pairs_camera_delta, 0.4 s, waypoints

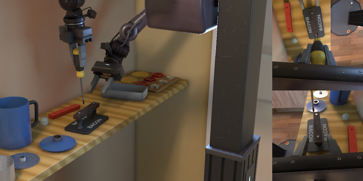R -139 1 1638, -35 78 -52, -91 -15 39, 45. L -189 -93 1483, 6 93 36, 76 19 -62, 28. Base. Camera 1500, 1 -94 -33

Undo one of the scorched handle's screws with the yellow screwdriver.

R: position x=+1 y=+0 z=+0 rotation rx=-0.1 ry=+0.0 rz=+0.0 | L: position x=-5 y=+2 z=-6 rotation rx=-1.6 ry=+4.5 rz=+5.7 grip=-28 | base forward=+0 left=+0 turn_left=+0.0
